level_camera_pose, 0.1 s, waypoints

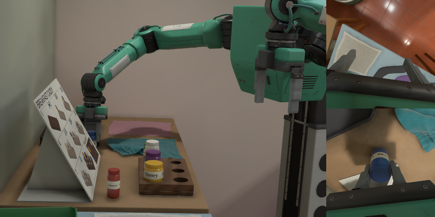R -248 488 1858, -1 99 -15, 100 -1 -10, 42. L 254 191 1103, 0 100 0, 42 0 -91, 110. Base. Camera 547, 1 19 98, 100 -4 0
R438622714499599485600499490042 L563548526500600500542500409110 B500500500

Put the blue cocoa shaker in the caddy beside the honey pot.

R438619714499599485600499490037 B500500501
